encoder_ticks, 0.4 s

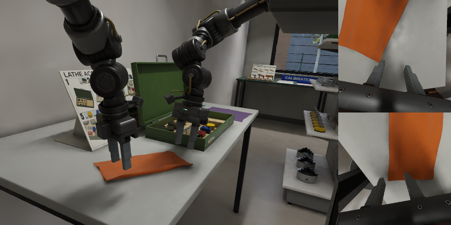R joints 64 11 -112 103 -59 -34 105, 354 -47 78, 5 15 -99, 94 -33 0, 43. L joints 73 26 -119 96 -48 -12 46, 431 174 78, -5 -15 -99, -94 33 0, 43. Torso joints 945. Base. Camera 67 647 348, 44 -87 -23, -88 -46 7
2775,2179,779,3225,1372,1664,3246,43,2878,2349,696,3138,1502,1907,2574,43,945,0,0,2048

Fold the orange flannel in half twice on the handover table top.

2822,2183,758,3131,1431,1788,2981,43,2844,2355,733,3185,1487,1829,2768,43,946,0,0,2048
